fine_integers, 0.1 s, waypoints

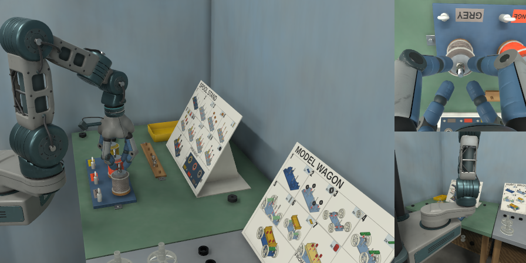R 375 105 927, 0 2 -100, 48 88 1, 35, tips 0 -27 157, 27 0 157, 0 27 157, -27 0 157. Base. Camera 579 -1131 1544, 3 92 -39, 100 -4 0
37539,10486,92709,-7767,-30417,-251,3494,0,-2723,15718,2729,0,15699,0,2672,15711,-2669,0,15747,0,0,0

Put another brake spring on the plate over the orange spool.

38648,13448,95709,-7769,-30420,-262,2621,0,-2279,15570,2165,0,15538,0,2008,15550,-1955,0,15487,-33,2,5
